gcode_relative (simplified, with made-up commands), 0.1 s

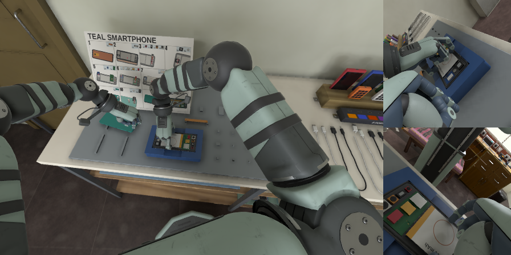R 443 -46 48, -6 -15 -99, -91 42 -1, 33, tips 12 8 94, 13 70 94, 6 38 53, -8 36 47. L 521 81 85, 0 -1 -100, 38 92 -1, 0, tips 18 -37 67, 15 -40 104, 5 -36 63, -8 -34 56. Base. Head -18 57. Camera 122 -21 629, 51 -17 -84, -31 -95 0

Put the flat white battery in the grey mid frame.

T1 G91 G1 X0.0 Y-0.1 Z1.1 A0.0 B0.0 C0.0 S18.4
